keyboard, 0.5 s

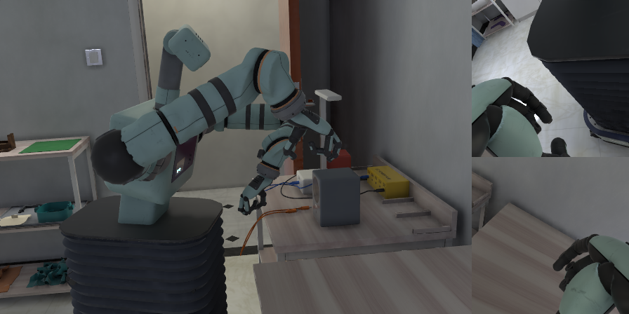R 130 244 859, -8 96 27, 99 10 -8, 37, tips 13 5 95, 13 74 96, 5 37 62. L 20 490 1213, 5 97 24, 80 -18 58, 12, tips 14 -21 90, 15 -55 90, 5 -37 62. Base. Camera 574, -2 26 97, 100 6 0

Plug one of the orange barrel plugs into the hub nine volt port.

L> d10 f4 w12 i2 e17 l10 x1 thumb -1 -2 0 index 0 0 1
